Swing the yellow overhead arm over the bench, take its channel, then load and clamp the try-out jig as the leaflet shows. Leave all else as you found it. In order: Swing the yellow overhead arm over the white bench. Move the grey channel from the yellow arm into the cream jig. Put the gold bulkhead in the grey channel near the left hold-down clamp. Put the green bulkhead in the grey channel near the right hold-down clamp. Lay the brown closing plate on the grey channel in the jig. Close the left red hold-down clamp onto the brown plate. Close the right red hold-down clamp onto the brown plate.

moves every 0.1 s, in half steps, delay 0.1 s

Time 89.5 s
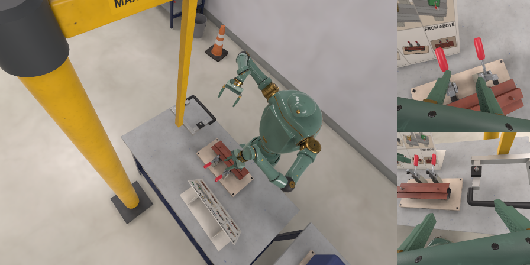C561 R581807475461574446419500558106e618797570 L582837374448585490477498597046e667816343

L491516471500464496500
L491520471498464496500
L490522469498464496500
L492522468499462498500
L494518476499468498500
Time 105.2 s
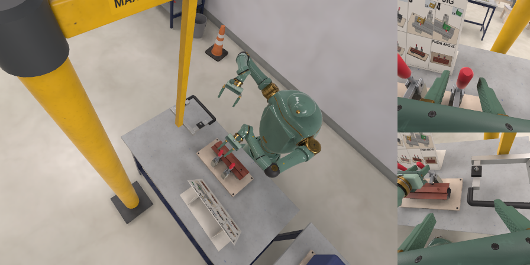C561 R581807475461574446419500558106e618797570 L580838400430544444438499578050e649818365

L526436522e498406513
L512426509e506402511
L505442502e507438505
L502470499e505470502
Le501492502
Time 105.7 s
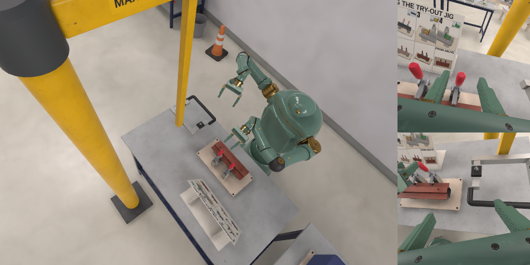C561 R581807476461574446419500558106e618797569 L585823404430544444437500578050e650799367

hold
hold
hold
hold
hold
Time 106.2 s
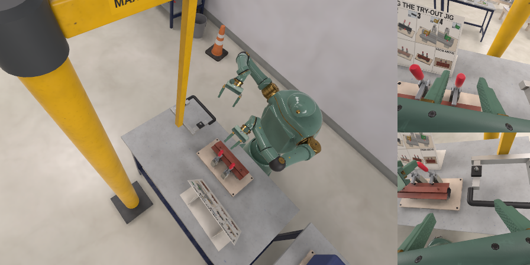C561 R581807475461574446419500558106e618797569 L584823404430544444437500578050e650799367

hold
hold
hold
hold
hold
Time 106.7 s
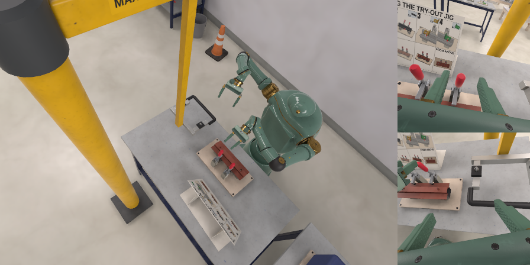C561 R581807475461574446419500558106e618797569 L584823404430544444437500578050e650799367

done
